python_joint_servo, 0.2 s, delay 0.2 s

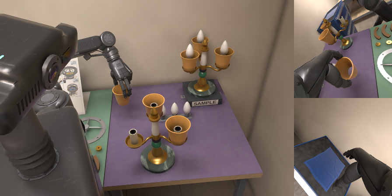R joints 18 108 19 88 107 -90 4, 338 -517 511, 0 0 -100, 100 0 0, 96, tips 15 -12 123, 21 106 124, 4 106 125, -13 107 122, -28 104 102. L joints 92 101 -98 83 127 -87 -98, 256 559 173, 0 1 -100, -24 97 1, 72, tips 15 -4 124, 24 -91 125, 6 -91 125, -10 -41 57, -22 -41 52. Torso joints 378. Base. Camera 91 -308 811, 24 74 -62, 93 -37 -8
right.servo_j([0.314, 1.889, 0.334, 1.528, 1.872, -1.565, 0.062])
right.gripper.move(0.096)
right.move_thumb(0.015, -0.012, 0.123)
right.move_index(0.021, 0.106, 0.124)
right.move_middle(0.004, 0.106, 0.125)
right.move_ring(-0.013, 0.107, 0.122)
right.move_little(-0.028, 0.104, 0.102)
left.servo_j([1.597, 1.762, -1.718, 1.442, 2.219, -1.516, -1.708])
left.gripper.move(0.072)
left.move_thumb(0.015, -0.004, 0.124)
left.move_index(0.024, -0.091, 0.125)
left.move_middle(0.006, -0.091, 0.125)
left.move_ring(-0.010, -0.041, 0.057)
left.move_little(-0.022, -0.041, 0.052)
torso.move(0.378)
base.move(0.000, 0.000, 0.000)

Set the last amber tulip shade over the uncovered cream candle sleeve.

left.servo_j([1.621, 1.799, -1.568, 1.783, 2.216, -1.619, -1.553])
left.gripper.move(0.058)
left.move_thumb(0.016, -0.012, 0.125)
left.move_index(0.024, -0.088, 0.125)
left.move_middle(0.006, -0.087, 0.125)
left.move_ring(-0.011, -0.042, 0.056)
left.move_little(-0.021, -0.041, 0.052)
